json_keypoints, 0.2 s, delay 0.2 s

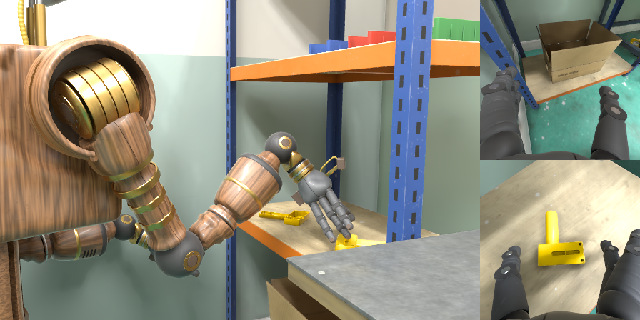R 612 -336 584, 37 -57 -73, -83 -55 1, 126, tips 0 -76 145, 23 103 129, 0 74 147, -23 103 129. L 482 90 402, 69 -57 -44, -65 -76 -4, 126, tips 0 76 145, 23 -74 147, 0 -74 147, -23 -74 147. Camera -234 -969 873, 63 76 -14, 77 -64 0
{"right": {"points": [567.1, -267.9, 672.2, 672.5, -295.9, 583.6, 550.8, -376.7, 584.8], "thumb": [0.0, -75.7, 145.1], "index": [23.0, 102.7, 129.1], "middle": [0.0, 74.2, 146.6], "ring": [-23.0, 102.7, 128.8]}, "left": {"points": [399.4, 159.1, 454.8, 434.5, 34.9, 399.2, 529.9, 145.4, 404.7], "thumb": [0.0, 75.8, 144.9], "index": [23.0, -74.1, 146.5], "middle": [0.0, -74.1, 146.5], "ring": [-23.0, -74.1, 146.5]}}

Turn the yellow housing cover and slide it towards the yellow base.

{"right": {"points": [567.0, -266.4, 672.0, 672.3, -294.2, 583.2, 550.8, -375.3, 584.8], "thumb": [0.0, -75.3, 145.0], "index": [23.0, 102.9, 129.4], "middle": [0.0, 74.1, 146.7]}, "left": {"points": [398.1, 160.1, 454.8, 433.1, 36.0, 399.1, 528.6, 146.4, 404.6], "index": [23.0, -75.1, 146.0], "ring": [-23.0, -75.1, 146.0]}}
